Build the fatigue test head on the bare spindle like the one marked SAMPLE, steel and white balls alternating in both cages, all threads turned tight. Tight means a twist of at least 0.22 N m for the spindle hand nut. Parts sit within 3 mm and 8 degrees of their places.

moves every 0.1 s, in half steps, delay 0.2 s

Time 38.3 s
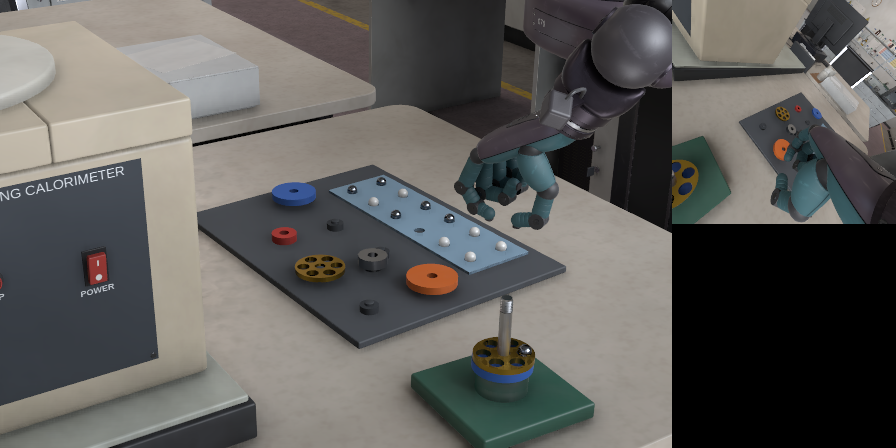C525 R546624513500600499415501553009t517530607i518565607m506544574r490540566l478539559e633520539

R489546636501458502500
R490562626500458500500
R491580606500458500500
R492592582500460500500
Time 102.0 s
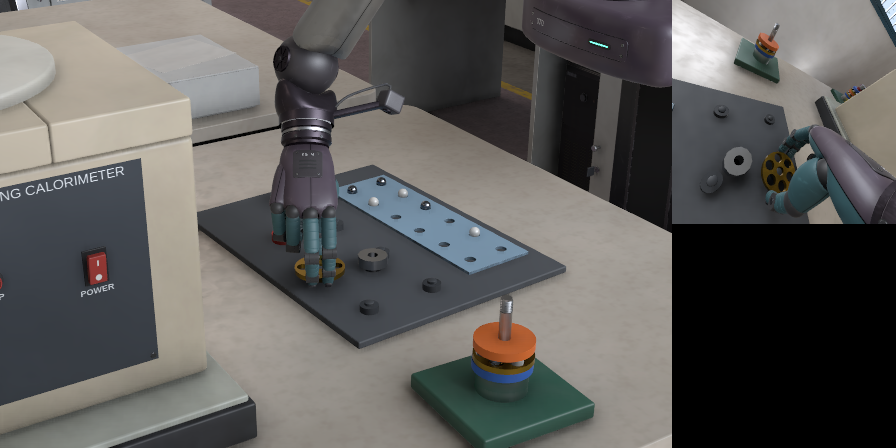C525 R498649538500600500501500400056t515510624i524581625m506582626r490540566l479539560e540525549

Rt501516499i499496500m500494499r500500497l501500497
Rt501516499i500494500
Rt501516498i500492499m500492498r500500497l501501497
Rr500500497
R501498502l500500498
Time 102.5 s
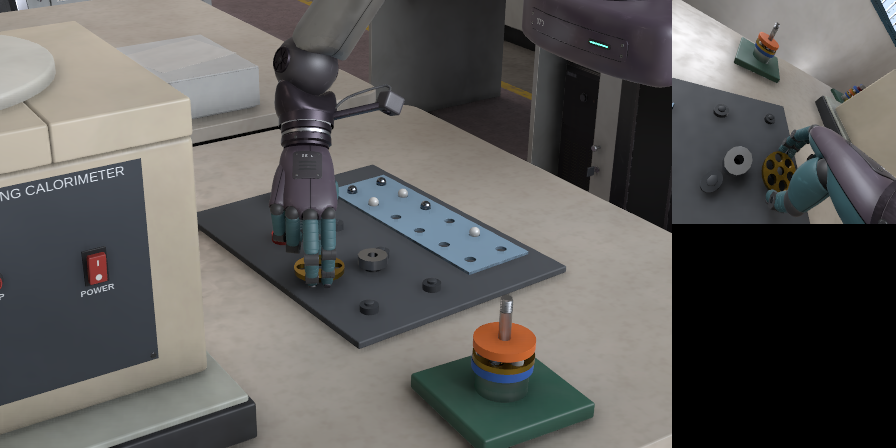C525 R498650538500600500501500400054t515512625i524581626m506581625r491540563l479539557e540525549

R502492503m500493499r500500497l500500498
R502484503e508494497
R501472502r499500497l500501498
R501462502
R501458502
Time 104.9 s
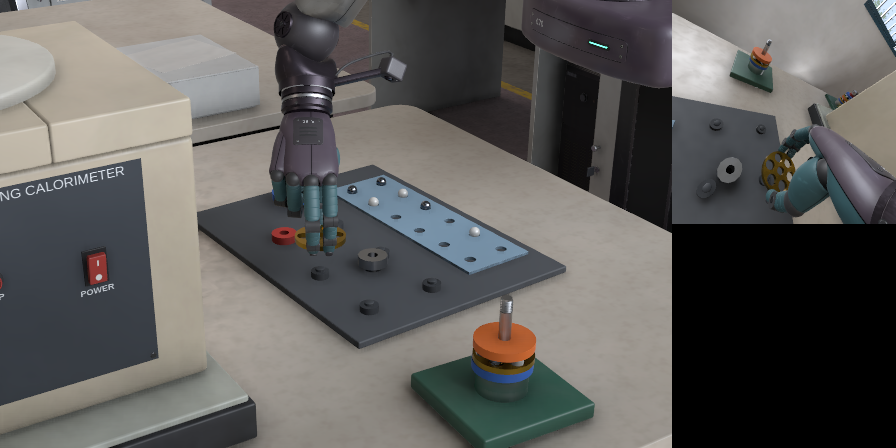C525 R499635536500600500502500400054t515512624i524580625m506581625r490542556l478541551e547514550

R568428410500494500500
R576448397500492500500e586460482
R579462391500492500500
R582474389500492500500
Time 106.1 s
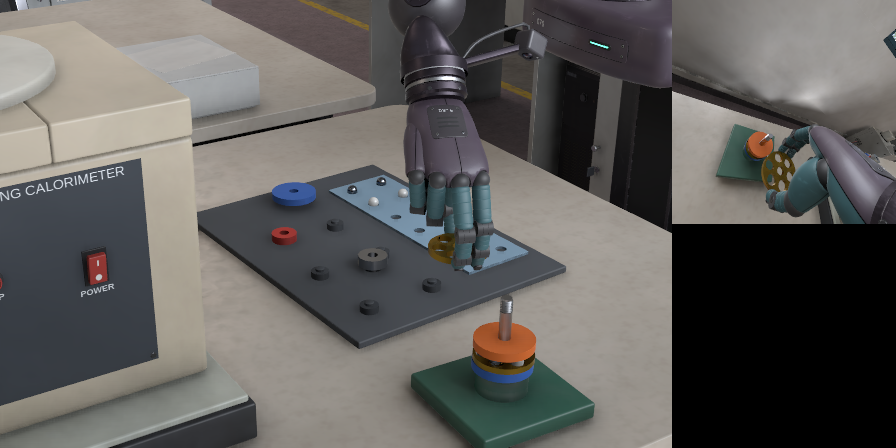C525 R537618484500600500513500401054t515512624i524580625m506581625r490542556l478541551e581502542

R534518456
R519516478
hold
hold
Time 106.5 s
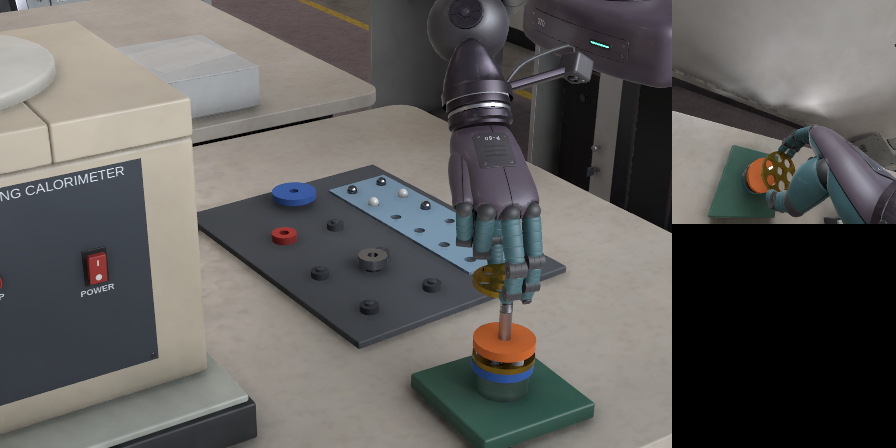C525 R544621475500600500515500401054t515512624i524580625m506581625r490542556l478541551e585506538

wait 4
R498498504
hold
hold
hold
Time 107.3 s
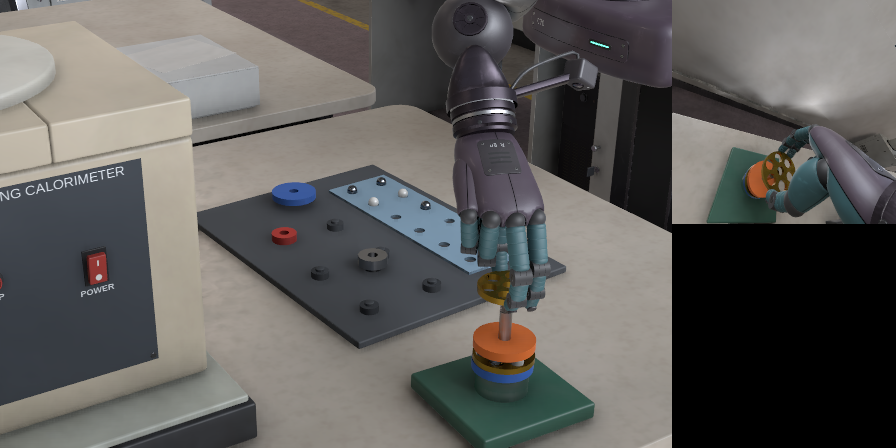C525 R544622474500600500515500401054t515512624i524580625m506581625r490542556l478541551e585507538

hold
R502500503
R502504503
R502508503
R501510502
R501510502
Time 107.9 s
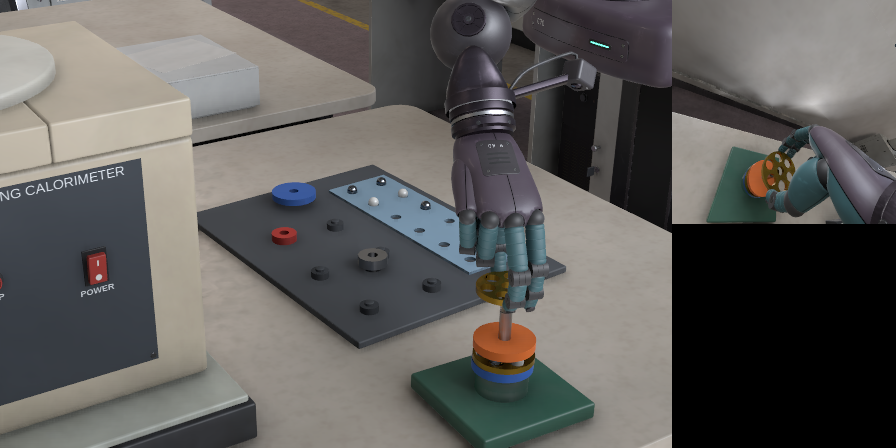C525 R544622474500600500515500401054t515512624i524580625m506581625r490542556l478541551e584507538

R501508502
R501506504
hold
hold
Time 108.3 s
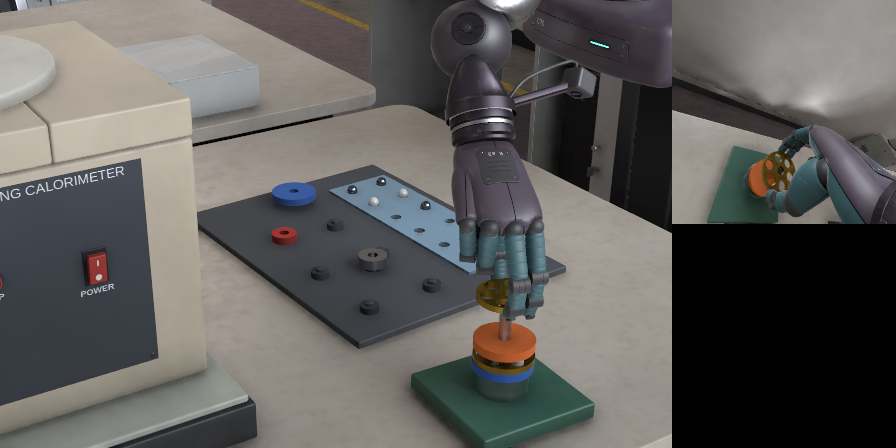C525 R544624474500600500515500401054t515512624i524580625m506581625r490542556l478541551e584508537

R501498502
hold
hold
R502520503
R502540503
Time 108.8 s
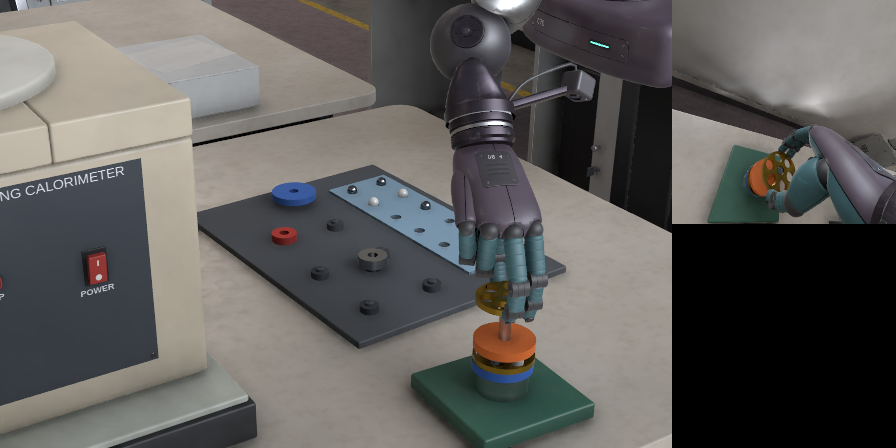C525 R544625474500600500515500401054t515512624i524581625m506581625r490542556l478541551e584508537

R502552503
R499548503t500511499i499494500m500494499
R499534503t500504500i500498500m500498500
Rt500499500i500501500m500501500
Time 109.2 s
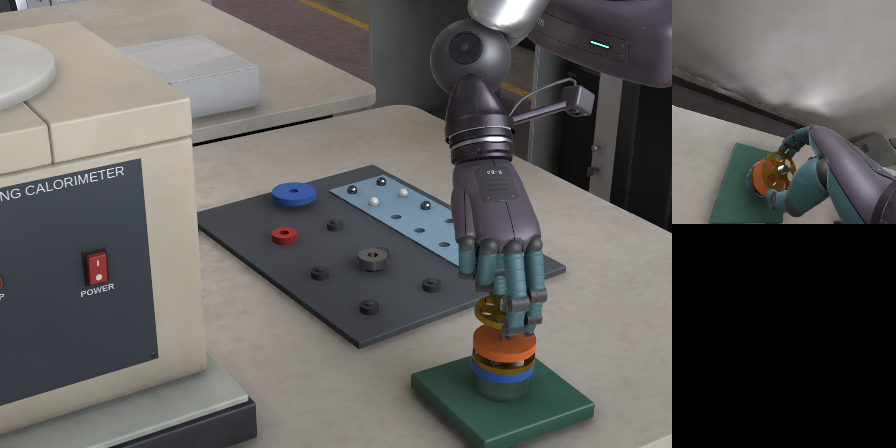C525 R544631474500600500515500401054t515513624i524581625m506582625r490542556l478541551e582513534

Rt500497500i500503500m500503500
Rt501495500i500505500m500505500
Rt500495500i500505500m500505500r500500503l500500503
R501494502t500497500m500502500r500499504l500499503
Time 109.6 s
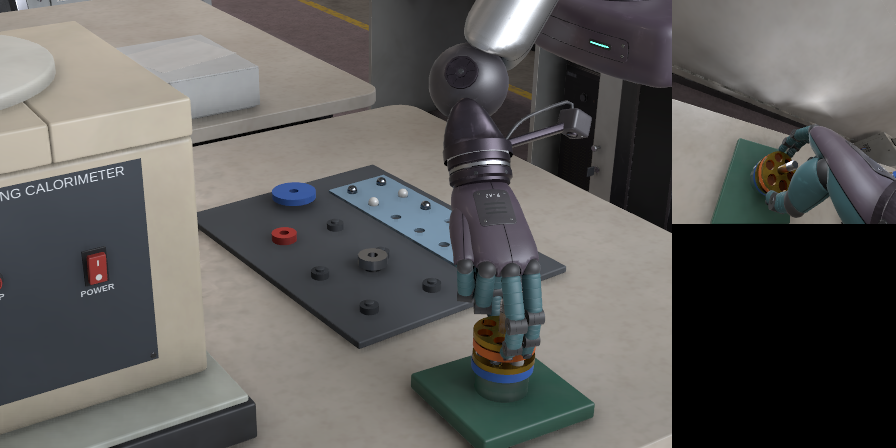C525 R544634474500600500515500401060t515509624i524584625m506585626r490542556l478541551e581514534

R501480502r500498507l501498506
R502464503i499500500r500499504l500499504
R502444503r500500504l500500503
R502432503r500500502l500500502
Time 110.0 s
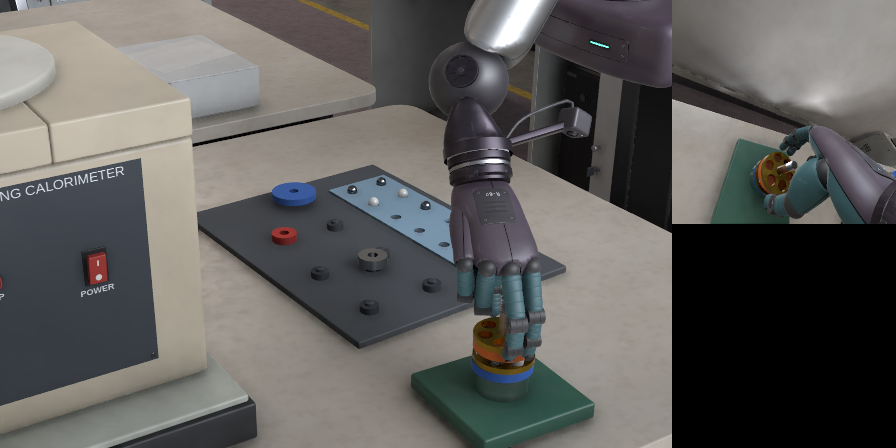C525 R544633474500600500515500401066t515506624i524587625m506587626r490541561l479540556e581512534

R501430502r500500502
R499436503r500500502
R501458504r500500502l501500501
R499476503r500499501
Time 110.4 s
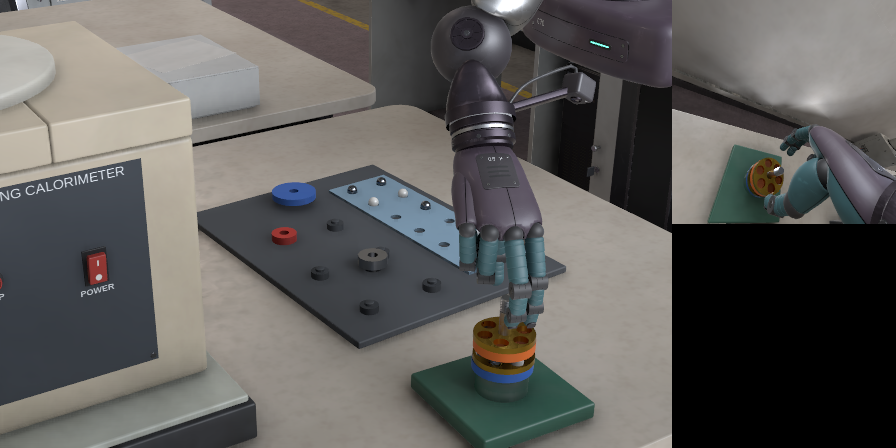C525 R544622475500600500515500401066t515506624i523587625m506587626r490541564l478539558e584506539

Rr500499501
R501496502l500500501
hold
hold
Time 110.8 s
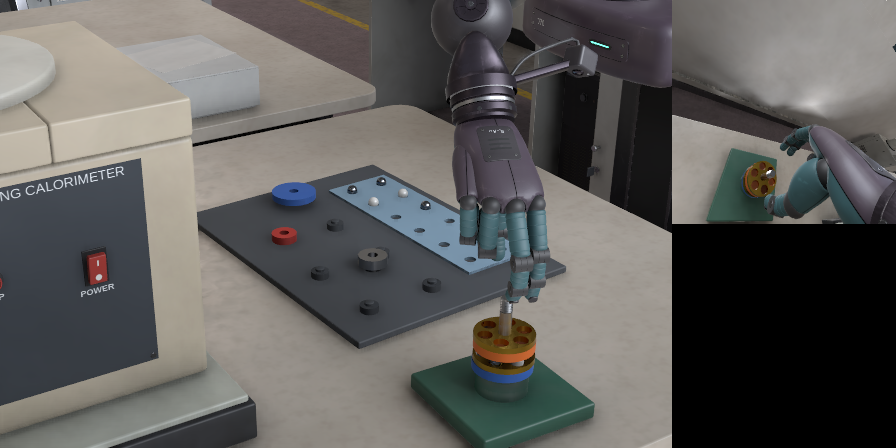C525 R544618475500600500515500401066t515506624i523587625m506587626r490540566l479539560e585504540

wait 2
Rt500498500i499503500m499495498
Rt500493501i497509501m499478490
Rt500486500i494515500m499464472
Rt500484498i493515498m500464460
Rm502479461
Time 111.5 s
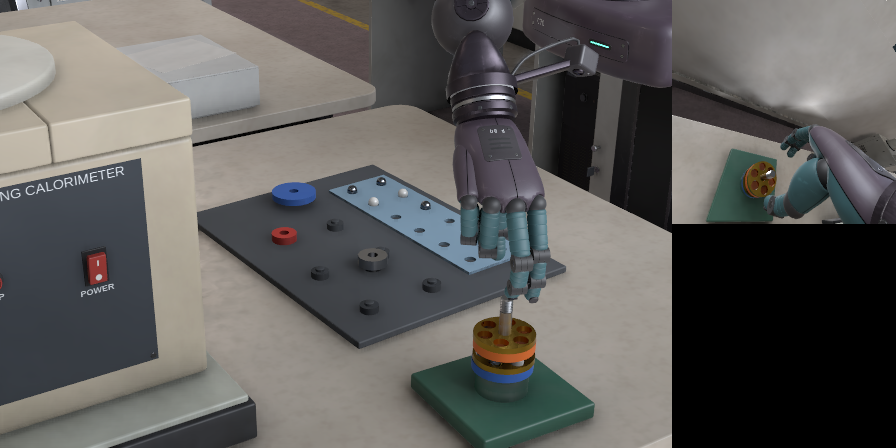C525 R544618475500600500515500401066t515502625i522594626m505572620r490540566l479539560e585504540

hold
hold
Rm500500497
hold
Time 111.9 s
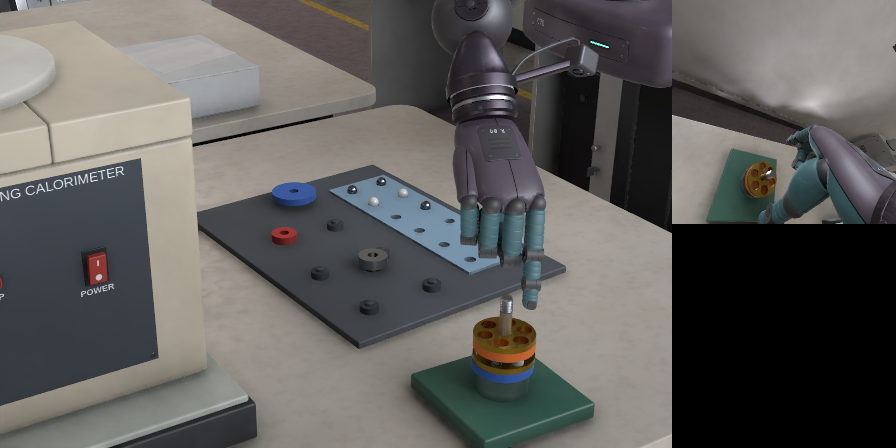C525 R544618475500600500515500401071t515488623i516606624m506544576r490540566l479539560e585504540

Rt500502501i500499500
R495496518500504500500t500516501i499489502
R488494544500512500500t500517499
R480494575500522500500i500485496
R473498601500530500500t500508493i500488493e499464532
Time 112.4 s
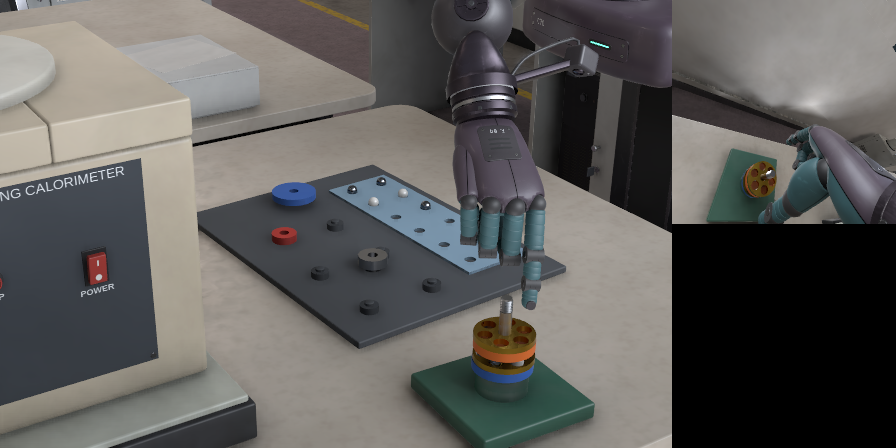C525 R543618476500600500514500401060t515497625i515599625m506544575r490540566l479539560e585503541

R468500619500536500500t501510486i500488486e499464534
R465504628500540500500t501510486i501489486e498466533
R465504633500542500500t501511489i501490490e496470531
R465504636500544500500t502512495i502490495e494474528
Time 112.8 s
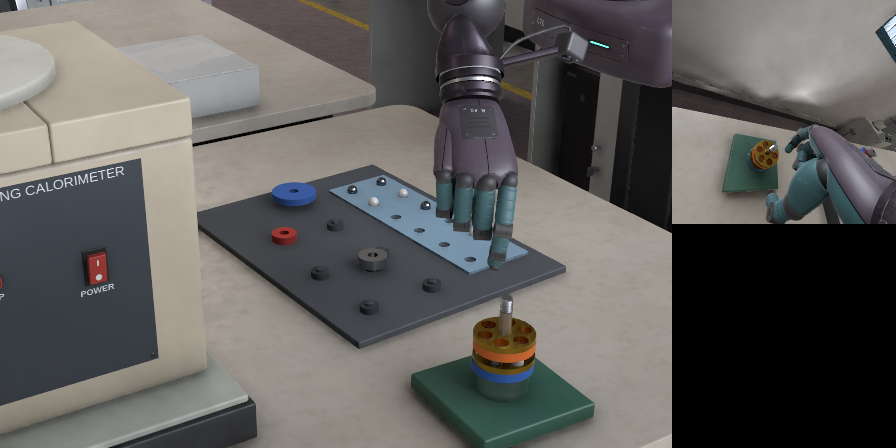C525 R539618492500600500497500400035t516512614i515582615m506544575r490540566l479539560e584497546

R464504634500544500500t501514498i501491499e494480523
R464504634500544500500t500503499i500499499e492484520
R464506634501542502500t499500499i500498499m500500498r500500498l500500499e488490515
R464506634501542502500t501503500i501495500m500500499r499500500l500499500e483494511
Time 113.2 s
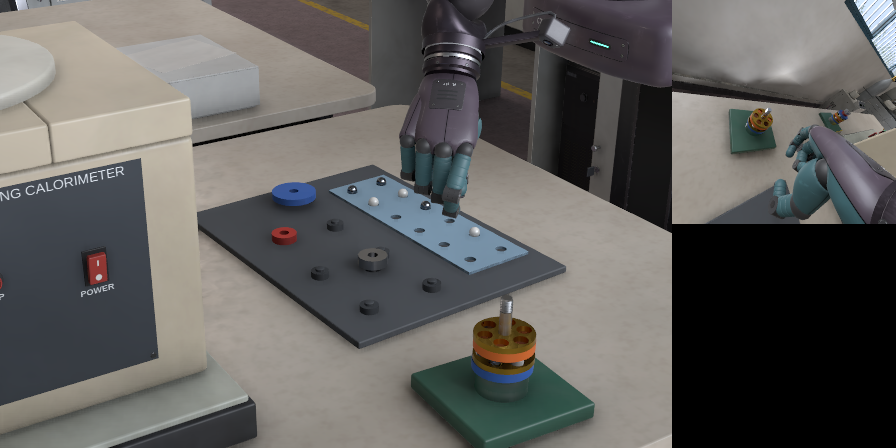C525 R532619513500600499472499404015t517527607i517569608m506544575r490540566l479539560e583493551

R464504634500542500500t501501500i501496500e477498508
R464504634502544499500t501502501i501496501m500500501r500500501e471502507
R464504634502544499500i499500500e464506504
R464506634502544499500t500501499i500497499m500500499r500501499l501501499e456510502
